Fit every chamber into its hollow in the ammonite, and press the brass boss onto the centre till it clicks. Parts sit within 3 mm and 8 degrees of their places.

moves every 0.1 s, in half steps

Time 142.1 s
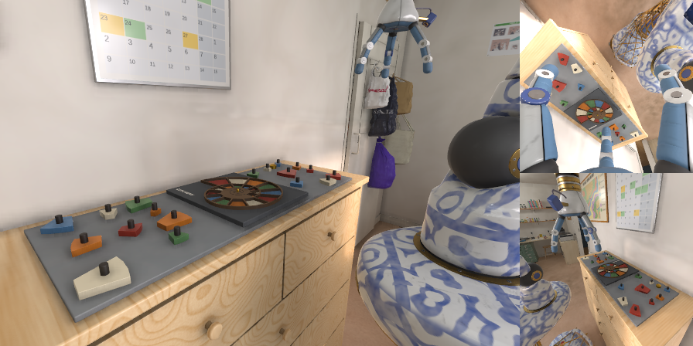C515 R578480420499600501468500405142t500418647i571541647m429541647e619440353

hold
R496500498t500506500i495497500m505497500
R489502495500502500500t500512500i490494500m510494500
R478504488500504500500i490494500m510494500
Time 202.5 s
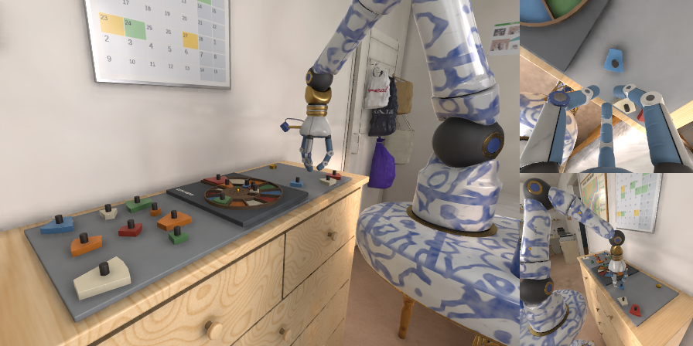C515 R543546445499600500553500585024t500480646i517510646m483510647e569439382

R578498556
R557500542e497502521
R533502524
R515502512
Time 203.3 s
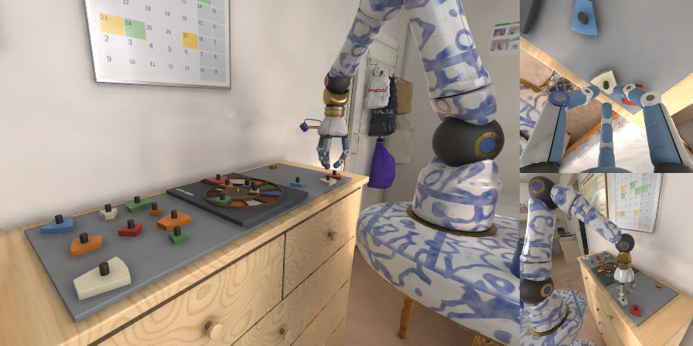C515 R556547455499600500552500585024t500480646i517510646m483510647e570439388

hold
hold
R500510500
R502522499
R502530499
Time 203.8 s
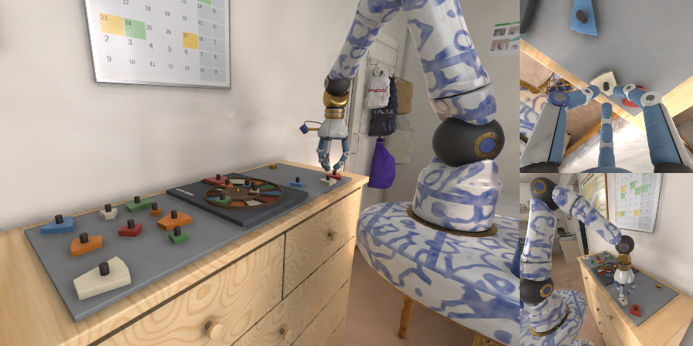C515 R556550455499600500552500585024t500480646i517510646m483510647e568440389

R500532500
R500528500
R500524500t500503500i498499500m502498500
R502516499t500505500i496498500m504497500
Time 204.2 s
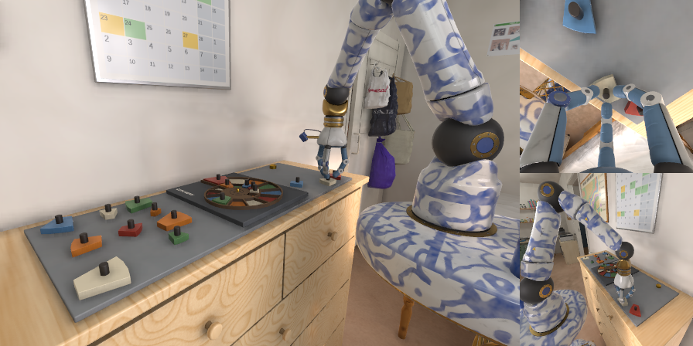C515 R556556455499600500552500585024t500480646i517510646m483510647e565442392

R500510500
Rt500505500i496497500m504497500
R500500500t500505500i496497500m504497500
Rt500505500i496497500m504497500
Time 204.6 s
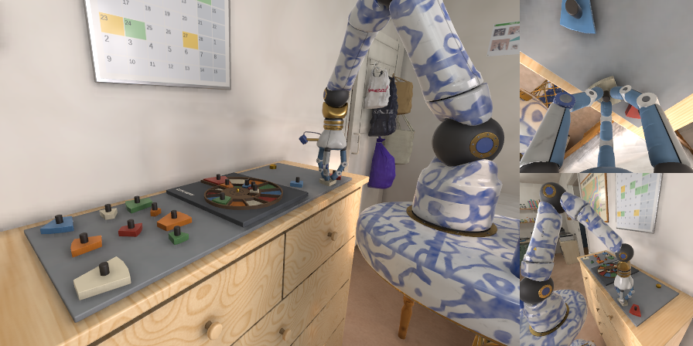C515 R556557455499600500552500585012t500487647i513507647m488507647e564443392

Rt500505500i496498500m505498500
Rt500501499i498499499m502499499
Rt500504497i494497496m506497496
R500498500t500507496i490494494m510494494
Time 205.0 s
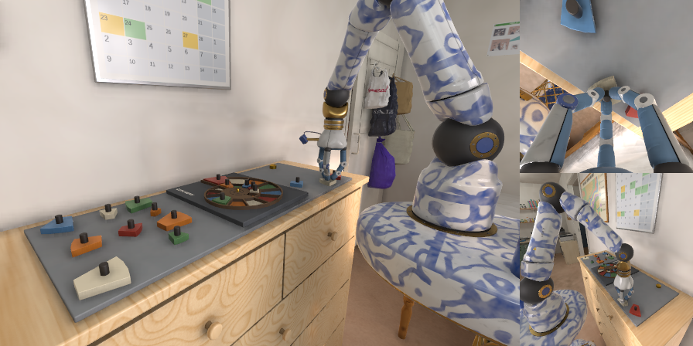C515 R556557455499600500552500585009t500488647i511506647m489506647e564442392

R500492500t500509495i489494493m511493493
R499480498t500508496i490494494m511494494
R493466493500494500500
R483452485500486500500
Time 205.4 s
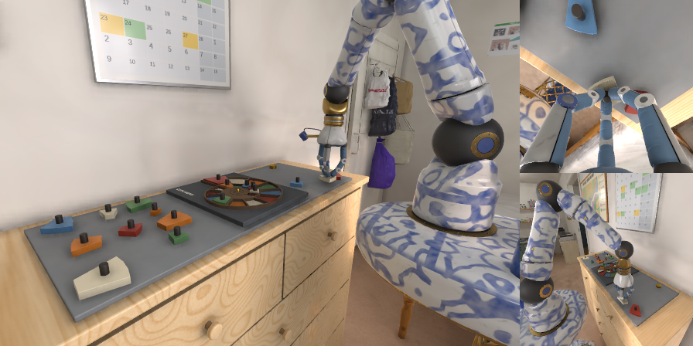C515 R556553454499600500551500586007t500489646i510506646m490506646e567441390

R466450467500474500500
R448456451499460498500
R430470434499446498500
R418484425500438500500
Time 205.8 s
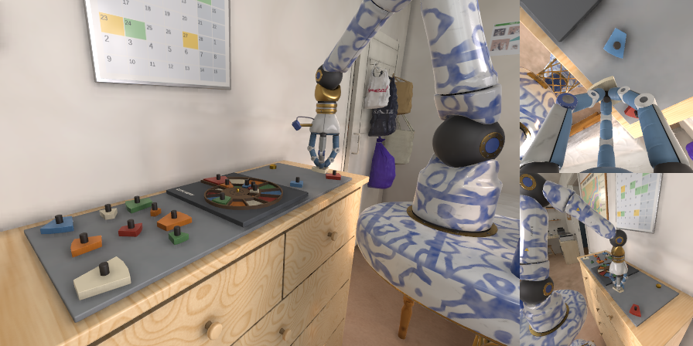C515 R546544445500600500526500596007t500489646i510506646m490506646e576437384

R414494418500434500500
R413498416500434500500e493502476
R413500416498434501500
R413500416498434501500
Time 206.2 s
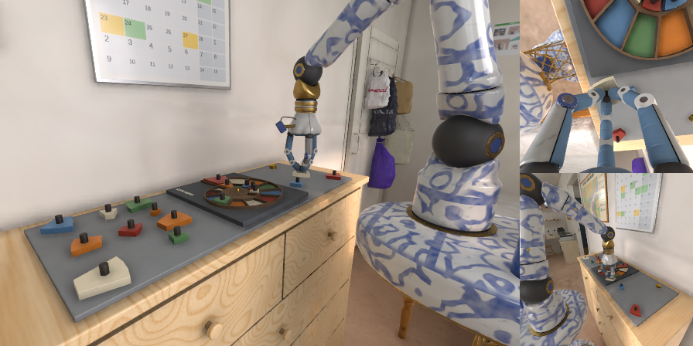C515 R528543428500600501479499598007t500489646i510506646m490506646e576437379

R414500418498434501500
R411500417498434501500
R411500417498432501500
R415500422498434501500
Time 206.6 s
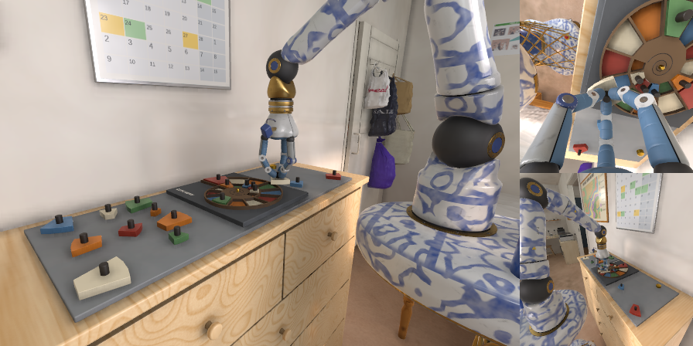C515 R510543410500600500437500577007t500489646i510506646m490506646e570439374

R427504433498446501500e460520476
R447512449498460501500
R468520471498474501500
R484526487498486501500
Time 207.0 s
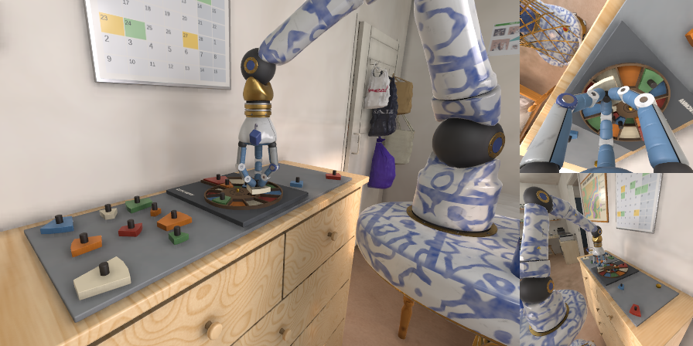C515 R498546399500600500416500554007t500489646i510506646m490506646e562443370

R493524497
R499520498
hold
R501504502
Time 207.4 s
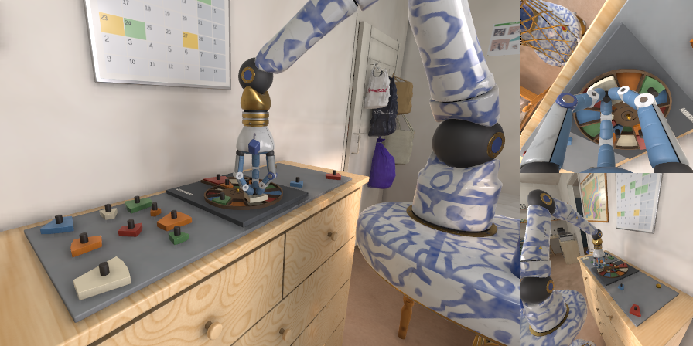C515 R497550398500600500415500552007t500489646i510506646m490506646e560444370

hold
hold
R500500500
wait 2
R502502499503502501500
